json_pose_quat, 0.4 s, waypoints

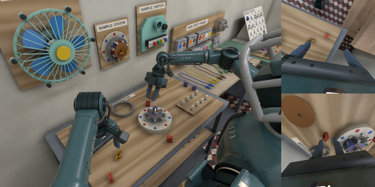R 564 -74 71, -1 36 -93, -100 -1 0, 32. L 369 330 158, -1 0 -100, -14 99 0, 110. Base. Camera 39 463 642, 60 -54 -59, -67 -74 -1
{"right": {"position": [0.564, -0.074, 0.071], "rotation": [0.128, -0.699, 0.691, 0.132], "gripper": 0.032}, "left": {"position": [0.369, 0.330, 0.158], "rotation": [0.003, 0.073, -0.997, 0.000], "gripper": 0.110}, "base": [0.000, 0.000, 0.000]}

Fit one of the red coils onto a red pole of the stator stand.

{"right": {"position": [0.579, -0.069, 0.078], "rotation": [0.014, -0.895, 0.445, 0.036]}}
